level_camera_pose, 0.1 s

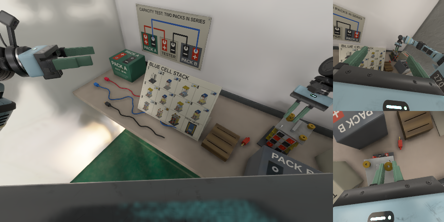R 514 449 355, -31 91 -28, -68 -1 73, 22. L -208 180 353, 93 7 35, 36 -23 -90, 110. Base. Camera 635, 0 75 66, 100 0 0
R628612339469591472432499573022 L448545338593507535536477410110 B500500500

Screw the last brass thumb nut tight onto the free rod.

R627614338469591472432499573012
